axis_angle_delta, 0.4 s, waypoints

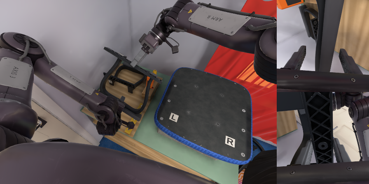R 503 152 483, -58 50 -64, -76 -5 65, 41. L 409 214 263, 77 17 -61, -63 33 -70, 70. Base. Head 17 55. Camera 127 23 846, 54 17 -82, 29 -96 0

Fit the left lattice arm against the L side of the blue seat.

right position: -0.1 0.0 0.2; rotation: 0.48 0.86 0.20 0.4; gripper: 3.2
left position: -4.3 -0.6 3.0; rotation: 0.06 -0.69 0.73 0.6
base: 0.0 0.0 0.0
